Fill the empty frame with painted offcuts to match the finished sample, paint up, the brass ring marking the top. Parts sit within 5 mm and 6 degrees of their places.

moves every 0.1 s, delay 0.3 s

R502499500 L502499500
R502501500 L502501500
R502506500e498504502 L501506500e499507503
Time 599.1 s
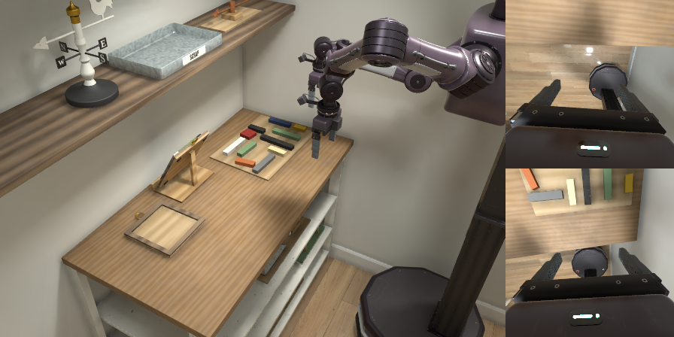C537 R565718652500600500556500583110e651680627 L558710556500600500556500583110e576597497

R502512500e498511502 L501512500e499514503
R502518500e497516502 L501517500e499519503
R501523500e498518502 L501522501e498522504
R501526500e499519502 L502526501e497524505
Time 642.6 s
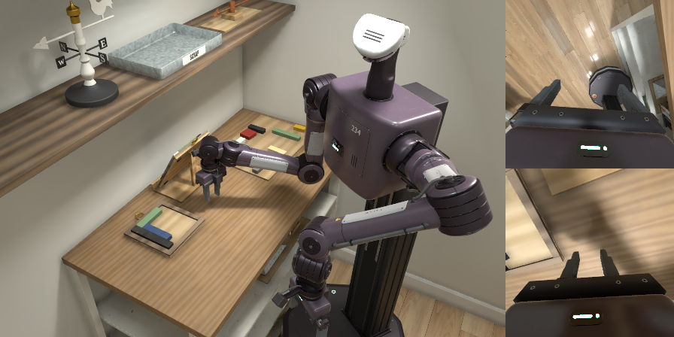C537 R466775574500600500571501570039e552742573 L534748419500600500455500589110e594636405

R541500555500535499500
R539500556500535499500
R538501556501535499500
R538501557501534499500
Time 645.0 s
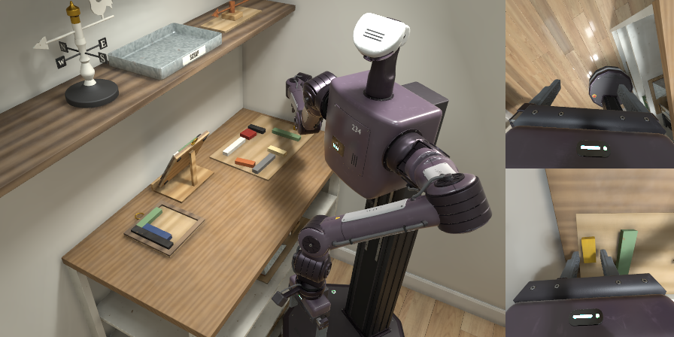C537 R556779708500600500452500412039e553724622 L534748419500600500455500589110e594636405

hold
hold
R501499499
hold
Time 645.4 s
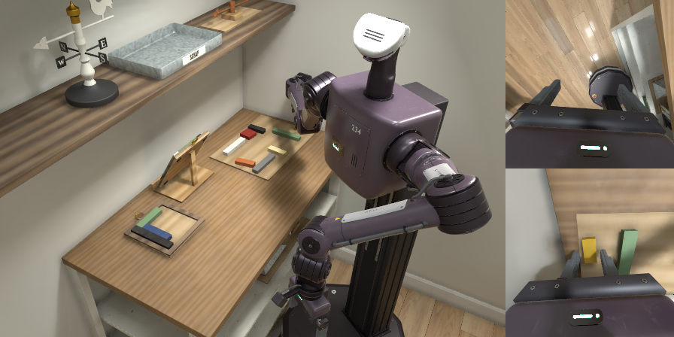C537 R556779708500600500452500412039e553724622 L534748419500600500455500589110e594636405

R501500499
hold
hold
hold
R501505500
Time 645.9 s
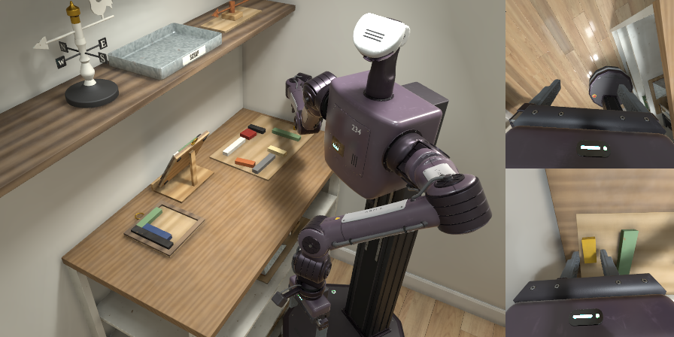C537 R556779708500600500452500412039e553724622 L534748419500600500455500589110e594636405

R501510500
R501509500
R501506500500500500477
hold
hold
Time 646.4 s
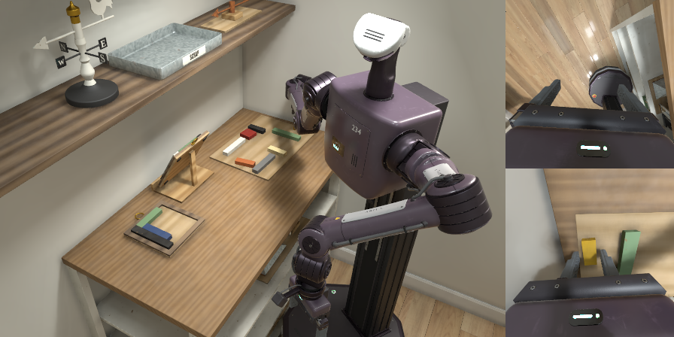C537 R556781708500600500452500412039e552724622 L534748419500600500455500589110e594636405

hold
hold
hold
hold
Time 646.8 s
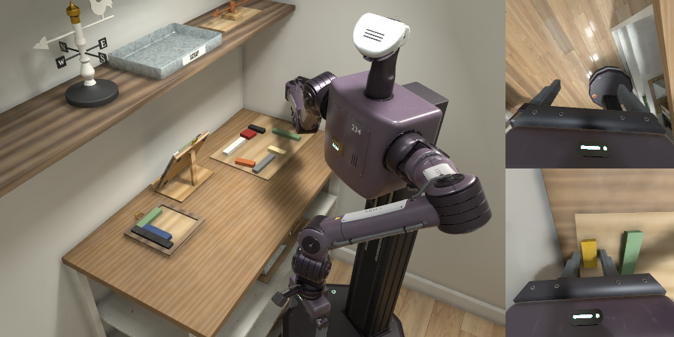C537 R556783708500600500452500412032e552723622 L534748419500600500455500589110e594636405

R502496500
R502491500
R501482499
R499476497
R491480488500497500500
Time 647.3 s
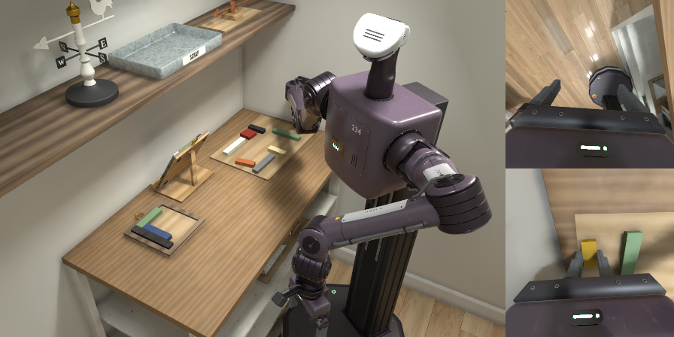C537 R556783708500600500452500412026e552724622 L534748419500600500455500589110e594636405

R483488477500492500500
R473494462499488501500
R465498451499485501500
R463500445499484500500
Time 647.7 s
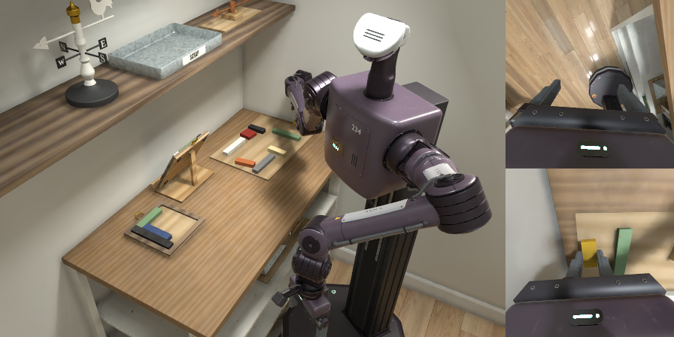C537 R555774706501600501453501412026e555725620 L534748419500600500455500589110e594636405

R463500443499483500500
R464500443499483501500e514513463
R465500443499483501500
R465500443499483501500
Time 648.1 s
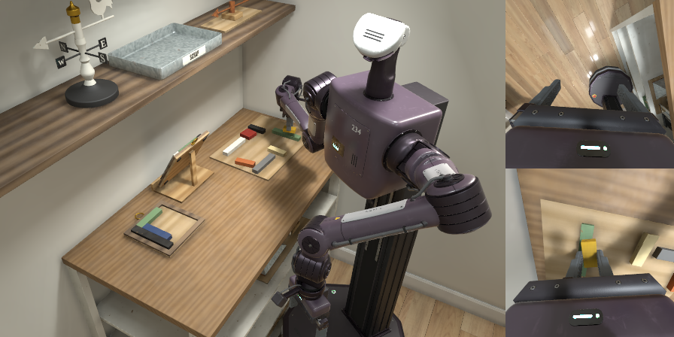C537 R542773689501600501470501405026e562734606 L534748419500600500455500589110e594636405

R466500443499483500500
R466500443499483500500
R466500443499483501500
R465500443499483501500
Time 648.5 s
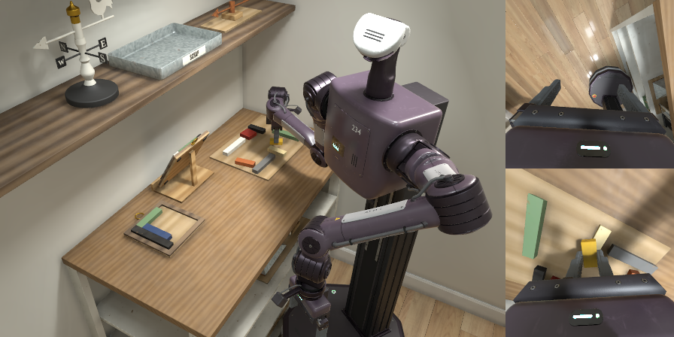C537 R524773661500600501498501400026e568738591 L534748419500600500455500589110e594636405

R465500443500483500500
R465500444500483500500
R465500444499483501500
R464499444499483501500
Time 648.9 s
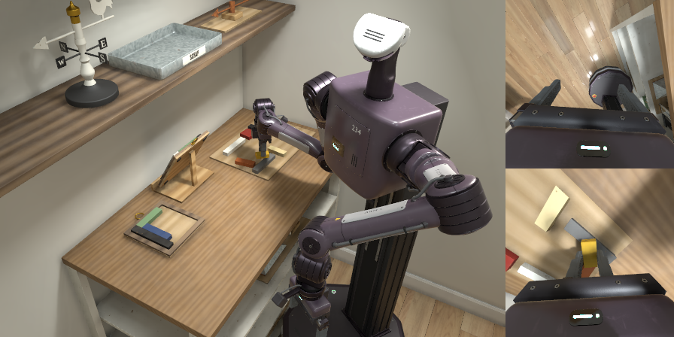C537 R509773636500600500524500403026e574739585 L534748419500600500455500589110e594636405

R463499445500483500500
R463500445500483500500
R463500445499483501500
R461499446499483501500
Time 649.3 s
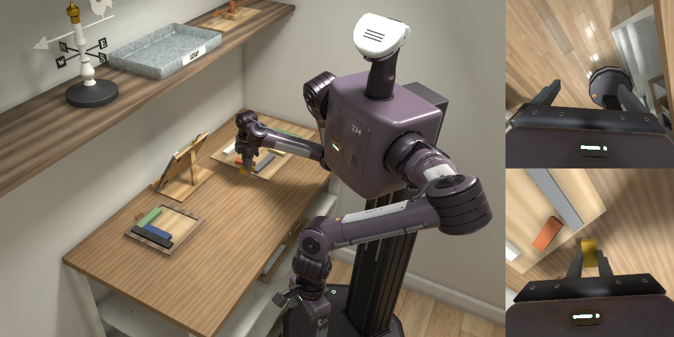C537 R495773614500600500545500411026e574738586 L534748419500600500455500589110e594636405

R461500447500483501500
R460500447500483501500
R458499448500484501500
R456499449500487500500
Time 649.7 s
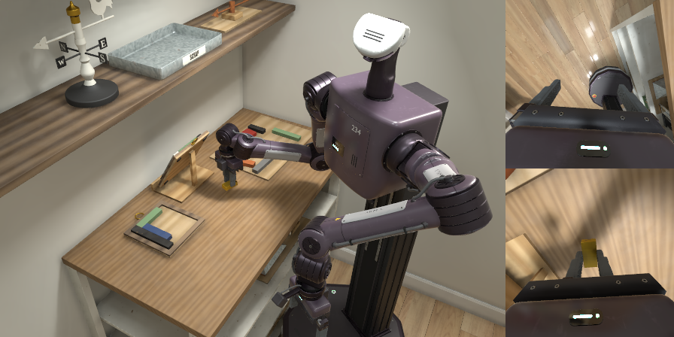C537 R477773587501600500568500427026e561740589 L534748419500600500455500589110e594636405

R455499451500490501500
R452499454499494501500
R449500458
R443502466
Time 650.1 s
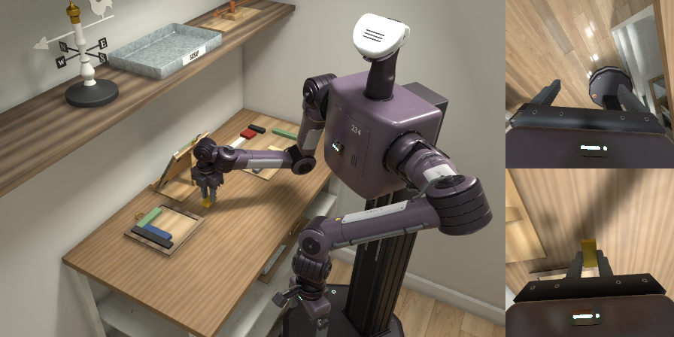C537 R459773564501600501583499445026e542740583 L534748419500600500455500589110e594636405

R440504477
R443505497
R451505515500500502500
R469503519
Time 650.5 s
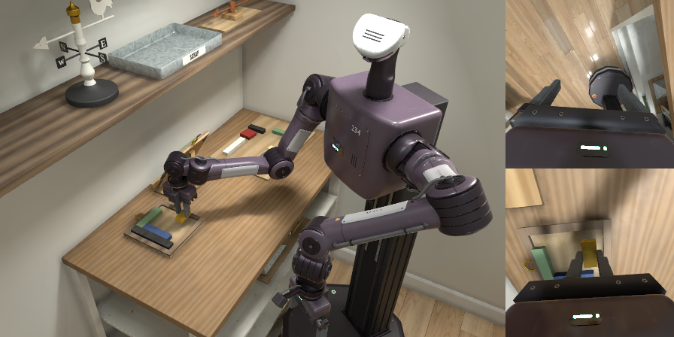C537 R436774545501600500586499449026e520733568 L534748419500600500455500589110e594636405

R486501514
R496500508
hold
hold
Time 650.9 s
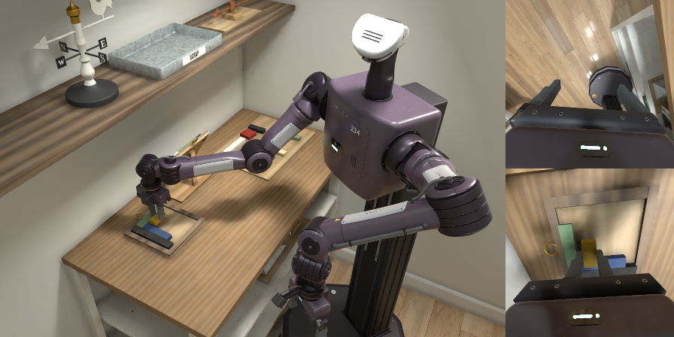C537 R416776547501600500586499449026e504720561 L534748419500600500455500590110e594636404

hold
hold
hold
R501499502
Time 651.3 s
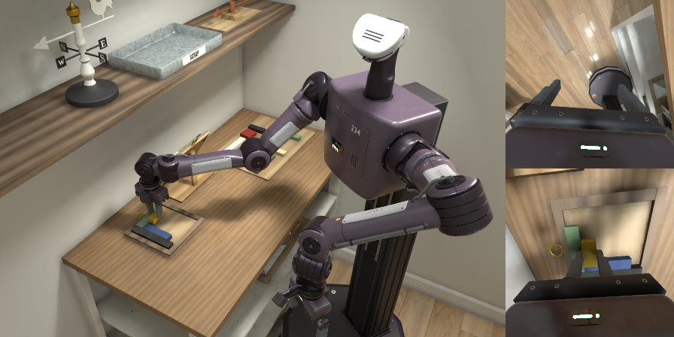C537 R415777549500600500586500449026e504719562 L534748419500600500455500589110e594636404

R501499503
hold
R501499501
hold
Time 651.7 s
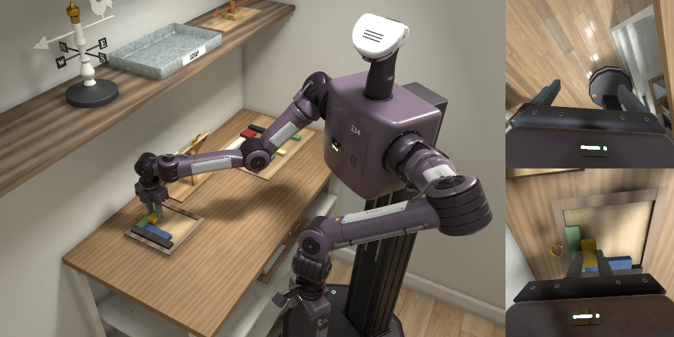C537 R414777549500600500586500449026e503719562 L534748419500600500455500589110e594636404

hold
R501501500
R502504499
R502506499
R502507500
R501507501
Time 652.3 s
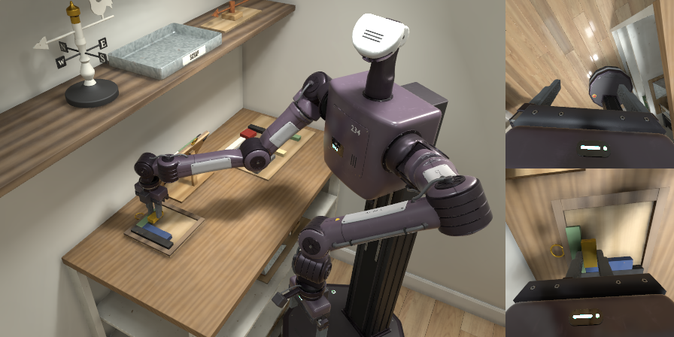C537 R414777549500600500586500449026e503719562 L534748419500600500455500589110e594636404

R501506501500499500500
R499503500
R497500499
hold
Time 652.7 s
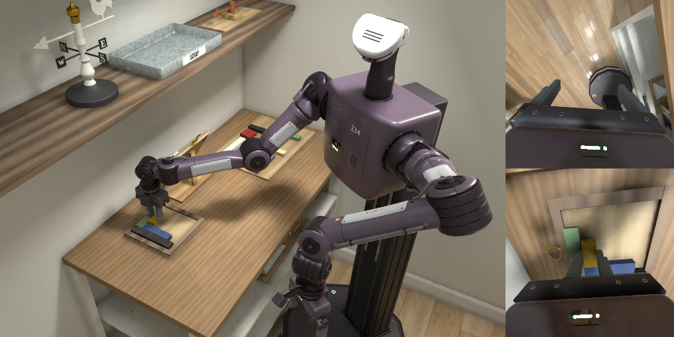C537 R414781549500600500586500449026e503719561 L534748419500600500455500589110e594636404

R500499500500500500510
hold
hold
hold
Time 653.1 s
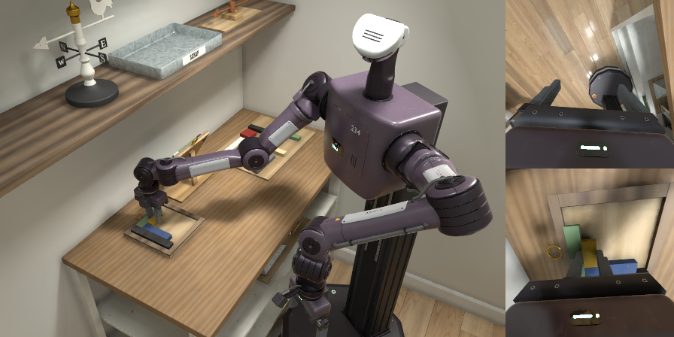C537 R413781549500600500587500450026e502717561 L534748419500600500455500589110e594636404

hold
hold
hold
hold
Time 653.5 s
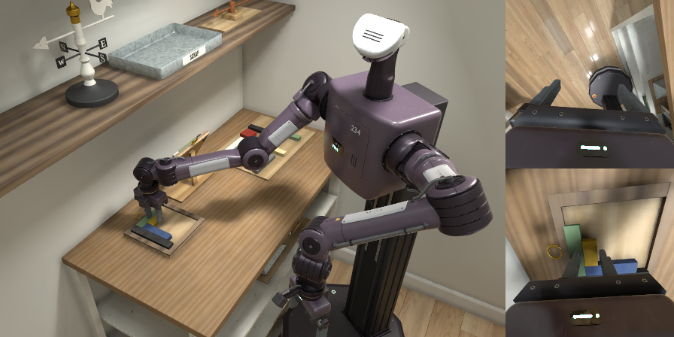C537 R413781549500600500587500450036e502717560 L534748419500600500455500589110e594636404

hold
hold
R502499500
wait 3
R501497500
R501494500
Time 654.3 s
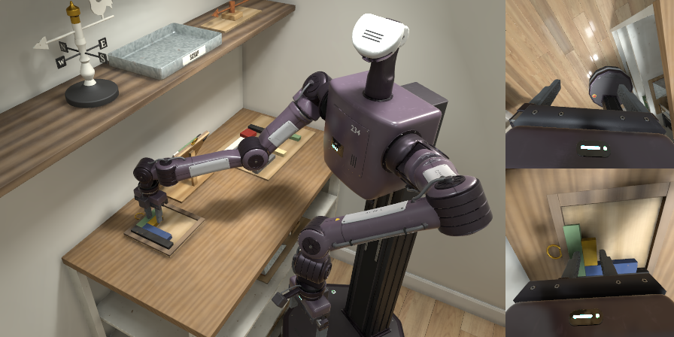C537 R413781548500600500586500450036e502717560 L534748419500600500455500589110e594636404

R502489500
R505486500500500500531
R515488496
R528492492
R545497493
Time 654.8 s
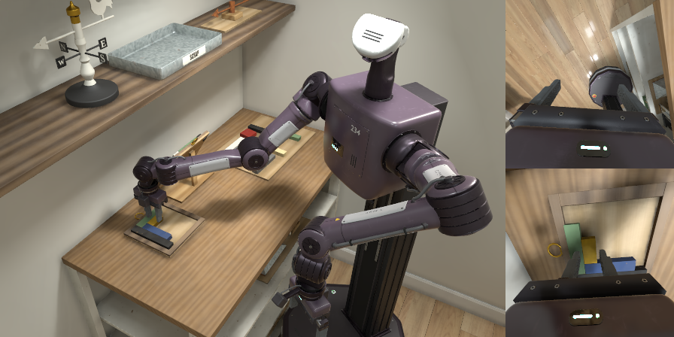C537 R413779548500600500587500450036e502718561 L534748419500600500455500589110e594636404

R558499500
R562500513
R560500526e550525529
R555501536500501499500
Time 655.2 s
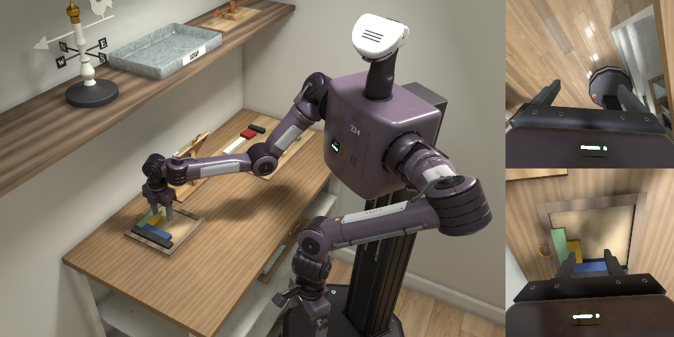C537 R425775545500600500586500450060e512727564 L534748419500600500455500589110e594636404

R550501543
R546500548500501499500
R542500552500502499500
R538501555500502499500
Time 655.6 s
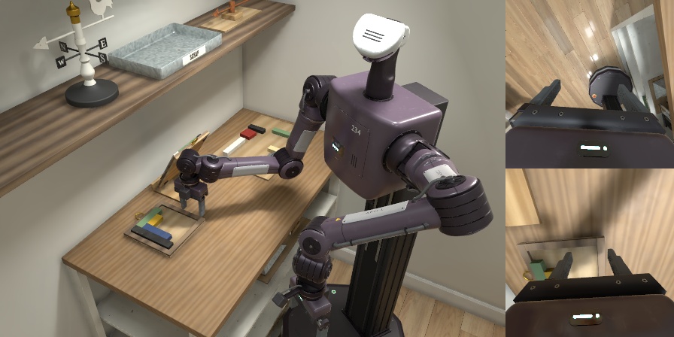C537 R450775555499600500586500449067e535738577 L534748419500600500455500589110e594636404

R536501557500502500500
R533500558500502500500
R530500560501502499500
R527501561501502499500
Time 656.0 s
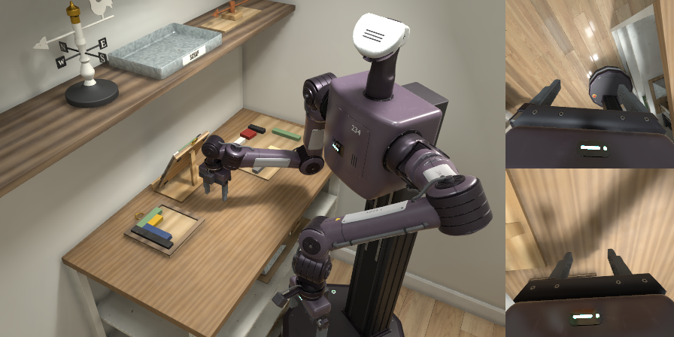C537 R469775576500600500585500448067e555741585 L534748419500600500455500589110e594636405

R526501562501503500500
R524500563
R522500565501502500500
R519501565500502499500
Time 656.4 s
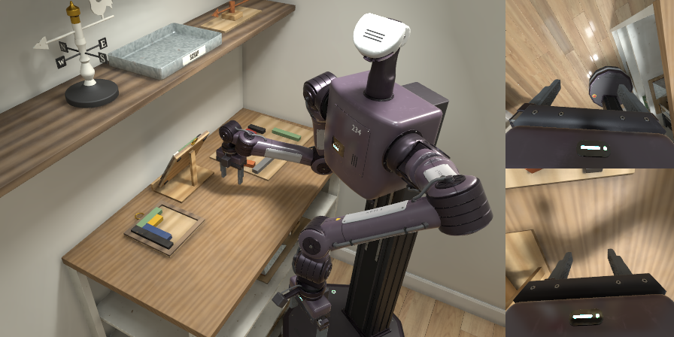C537 R481775598500600500584500445067e566740584 L534748419500600500455500589110e594636405

R518501565500502499500
R515500566501502500500
R513500566501502500500
R511501567501502500500
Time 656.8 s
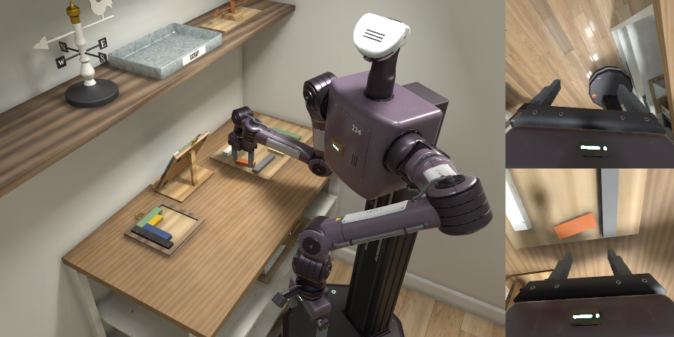C537 R491775629500600499582500442067e563741582 L534748419500600500455500589110e594636405

R508502567501502500500
R505503567500503500500
R501505566
R498506561501502500500
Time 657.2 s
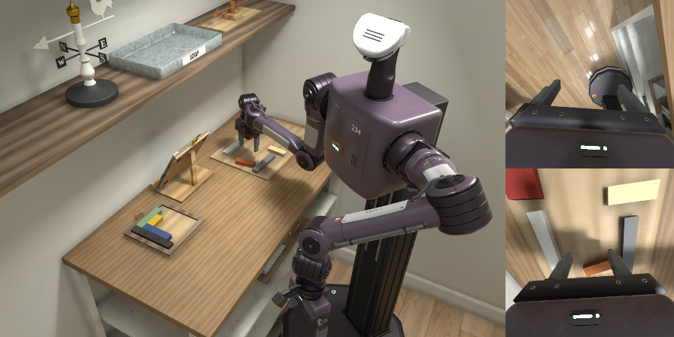C537 R497776657500600500580500440067e553739591 L534748419500600500455500589110e594636405

R496506553
R496503536
R497501519501501501500
R499500507
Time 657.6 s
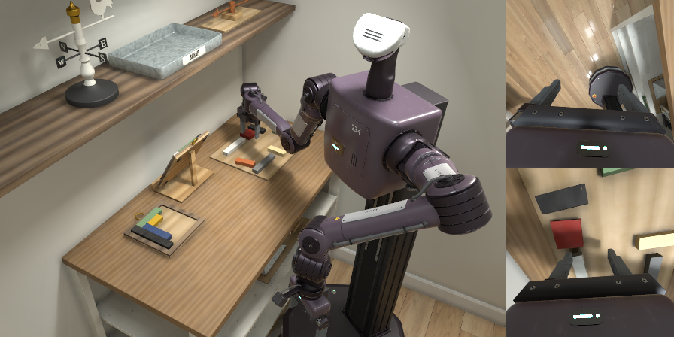C537 R497778685500600499578499437067e539731607 L534748419500600500455500589110e594636405

hold
hold
hold
hold
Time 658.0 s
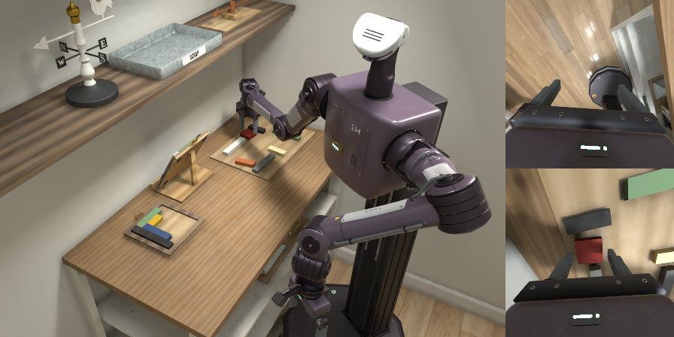C537 R496779695500600499577500436067e534725615 L534748419500600500455500589110e594636405

hold
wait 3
R501505500
R501510500500499500500
R501509500
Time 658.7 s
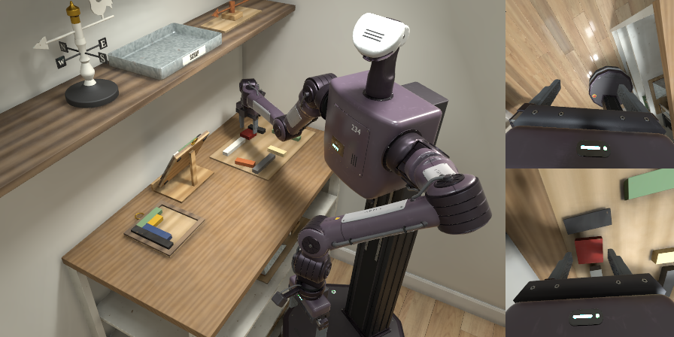C537 R496779695500600500577500436067e534725614 L534748419500600500455500590110e594636405

R501505500500500500477
R501502499
R501500499
hold
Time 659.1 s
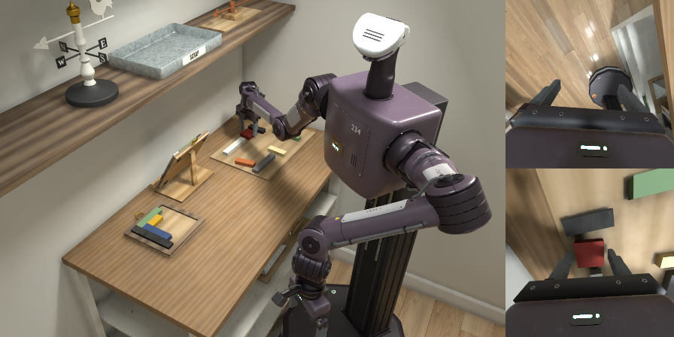C537 R496783695500600500578500437067e533725614 L534748419500600500455500589110e594636405

hold
hold
R501498500
R501495500
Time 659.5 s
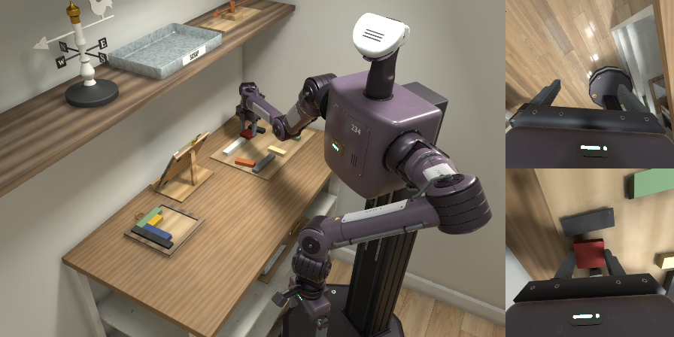C537 R496783695500600500578500437054e533725614 L534748419500600500455500589110e594636405

R501490500
R501482499
R502476496
R503480484
R504488470500499500500
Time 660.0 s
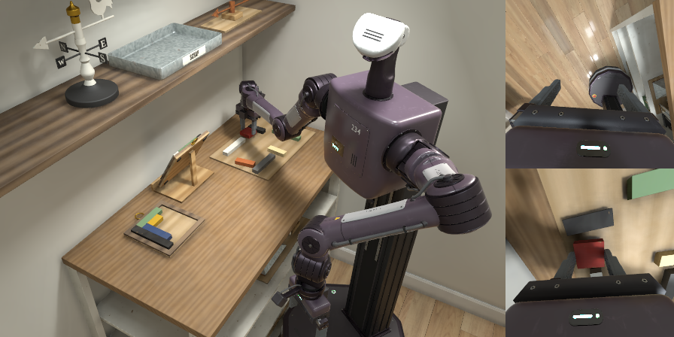C537 R496781695500600500578500437054e534725614 L534748419500600500455500589110e594636405

R504495454500498500500
R502498441499498500500
R499500434499498500500
R496500433499498500500
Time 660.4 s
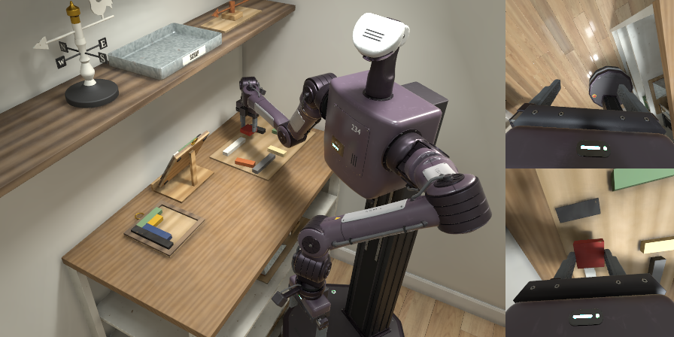C537 R496773686500600501578500438054e538729610 L534748419500600500455500589110e594636405

R494500433499498500500
R491500434499498500500e525508473
R489500434499498500500e522505477
R487500435499498500500
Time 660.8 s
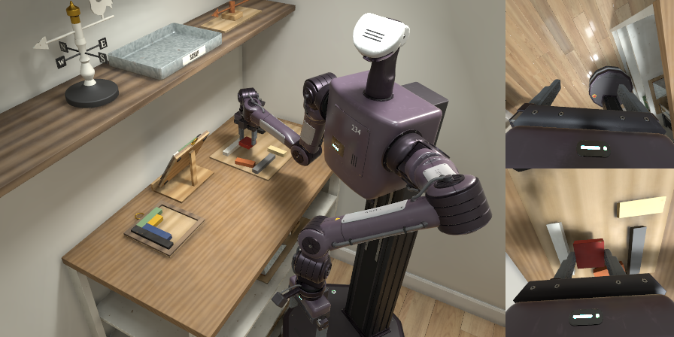C537 R495773658500600501580501440054e550738595 L534748419500600500455500589110e594636405

R484500435499498500500
R483500436499498500500
R481500437499498500500
R478500438499498500500
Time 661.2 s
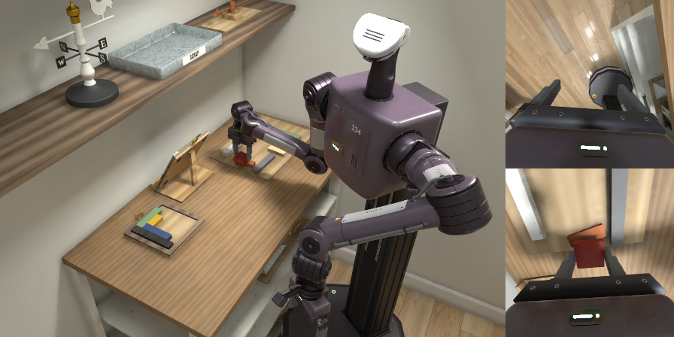C537 R489773630500600501582500443054e561740585 L534748419500600500455500589110e594636405

R476500439500498500500
R474500439500498500500
R472500440499498501500
R469500442499498501500
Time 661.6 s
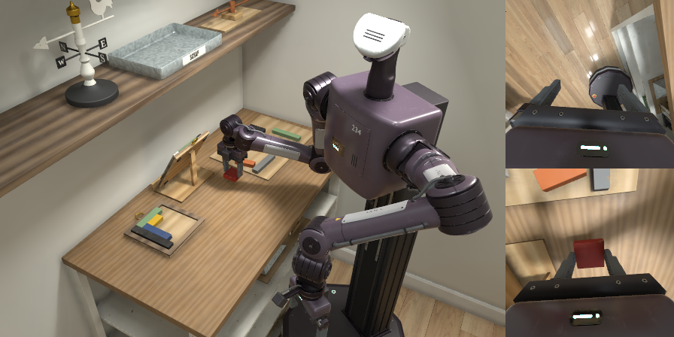C537 R481773605501600500583500445054e564740586 L534748419500600500455500589110e594636405

R466500443499498500500
R464499445500498500500
R460500448500498501500
R456501452
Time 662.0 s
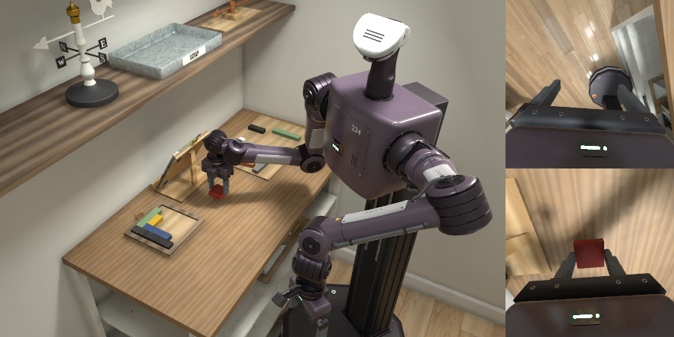C537 R467773576501600500585500448054e554740587 L534748419500600500455500589110e594636405

R451503456
R447504463
R446505474
R449505485
